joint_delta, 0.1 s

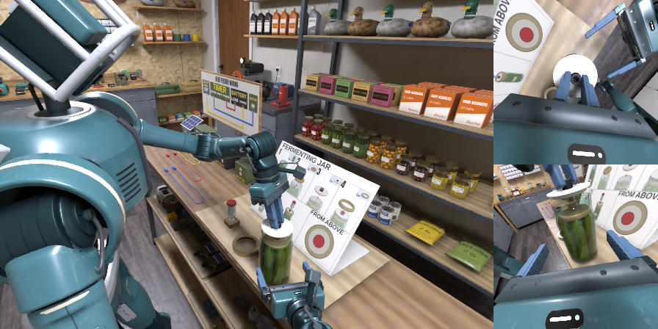R joints 14 33 -22 87 -64 68 -87, 449 -118 125, 11 98 -17, 99 -11 0, 110. L joints 66 12 -64 97 -119 97 20, 462 -34 214, 17 -21 -96, -80 -61 -1, 20. Torso joints 475. Camera 214 -573 663, 26 86 -44, 96 -29 1

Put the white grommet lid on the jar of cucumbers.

L489503493499490487497482
